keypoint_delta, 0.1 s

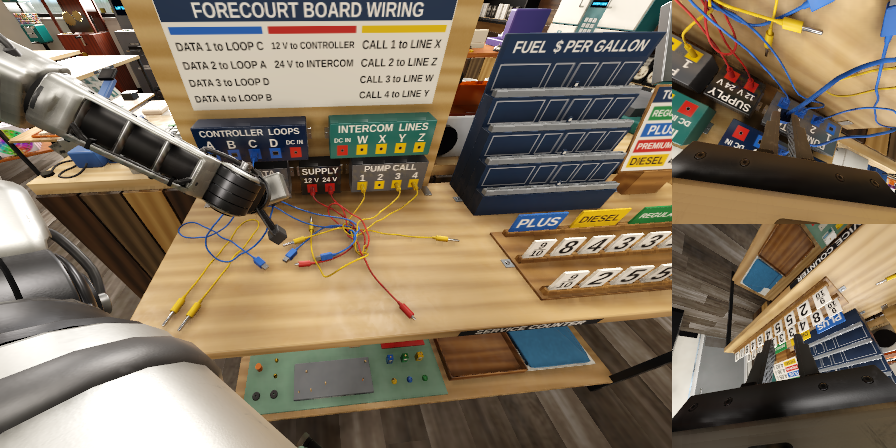R 493 230 89, 34 77 55, -85 0 52, 27. L -146 333 444, 0 64 77, -95 25 -21, 13. Base. Head 32 43. Camera 471, 0 68 73, 100 0 0

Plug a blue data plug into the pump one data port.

R500500500500499500500499500 L477488497530492509506494502 B500500500 E499500
